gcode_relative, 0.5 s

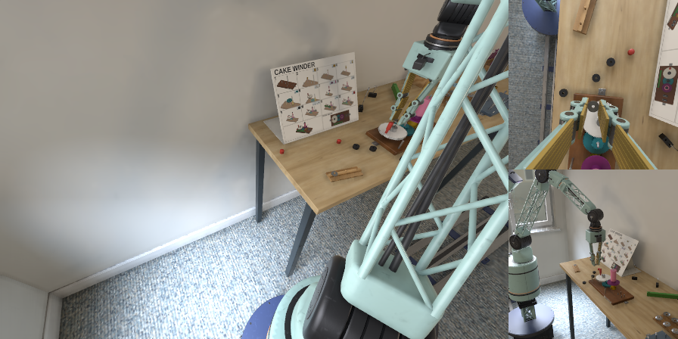R 425 -632 151, -1 2 -100, 100 -5 -1, 22. Base. Camera 51 174 608, 61 -31 -73, -46 -89 0

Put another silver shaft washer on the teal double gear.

G91 G1 X19.7 Y-108.1 Z-30.5 A0.2 B-0.2 C1.8 S11.7
